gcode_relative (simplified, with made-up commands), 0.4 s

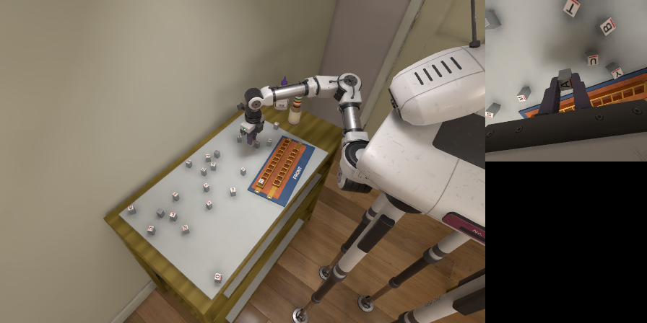R 694 -20 103, 1 0 -100, 1 -100 0, 19. Base. Camera 191 680 967, 40 -51 -76, -78 -63 1

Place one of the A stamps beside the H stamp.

G91 G1 X-67.1 Y44.4 Z0.2 A0.0 B0.1 C-37.0 S0.5
